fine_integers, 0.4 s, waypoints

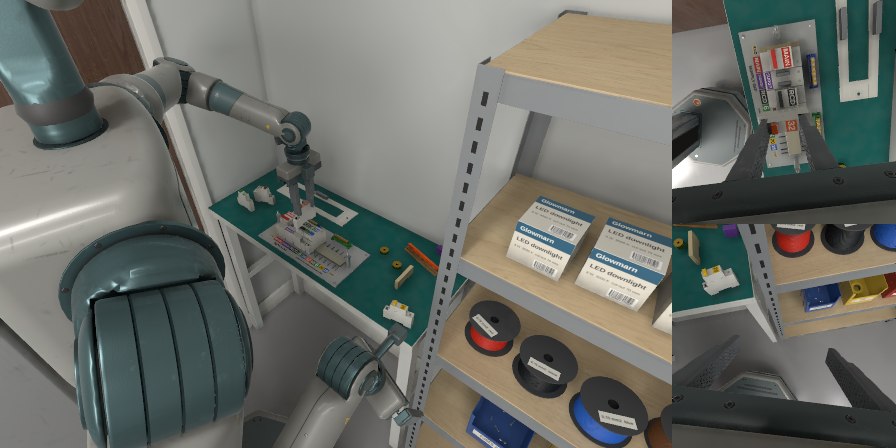R 373 -161 133, 46 12 -88, 3 -99 -12, 128. L 451 414 168, 0 0 -100, 95 32 0, 43. Base. Camera 122 -442 883, 34 67 -66, 87 -49 -5
37279,-16145,13279,-29337,-2,-7226,12800,45068,41396,16827,-18266,-25500,-38,4311,0,0,0

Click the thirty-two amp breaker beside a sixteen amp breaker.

37261,-16137,13275,-29319,-2,-7240,12800,47641,36604,11265,-18291,-25537,-47,3112,-5,-19,-2
